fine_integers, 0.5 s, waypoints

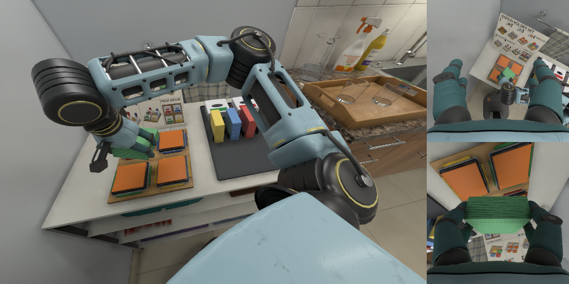R 453 -50 192, 35 -11 -93, 66 73 16, 90, tips 18 -53 133, 19 53 133, -19 53 133, -19 -53 133. L 445 31 610, 64 -7 -77, -4 -100 6, 112, tips 19 66 131, 19 -66 131, -19 -66 131, -19 66 131. Base. Head -41 49. Camera 112 -52 503, 49 -44 -75, -66 -75 0
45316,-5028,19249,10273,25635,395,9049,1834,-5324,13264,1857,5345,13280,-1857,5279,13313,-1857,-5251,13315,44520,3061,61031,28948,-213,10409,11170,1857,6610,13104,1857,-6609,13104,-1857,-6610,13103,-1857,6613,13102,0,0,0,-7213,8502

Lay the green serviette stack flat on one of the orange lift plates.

46641,2775,11284,6659,25077,-1869,7593,1841,-4192,13373,1857,3297,13433,-1857,3117,13399,-1857,-2974,13422,44516,3227,61025,28928,-215,10406,11170,1857,6610,13105,1857,-6610,13103,-1857,-6610,13103,-1857,6613,13102,0,-9,-3,-7208,8501
